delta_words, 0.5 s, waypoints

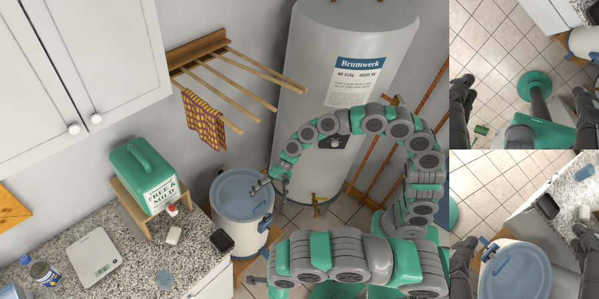R 154 1010 643, -39 82 -41, -91 -42 3, 126, tips 0 -73 146, 12 72 147, -12 72 147. L 119 907 243, 0 100 0, 10 0 100, 126, tips 0 75 145, 12 -74 147, -12 -74 147. Camera 2062, -2 74 67, 100 3 0

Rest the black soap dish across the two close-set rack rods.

R left 69 down 59 near 68 tipnear 27 cw 24 tipright 2t500500500i500500500m500500500 L near 1 tipaway 0
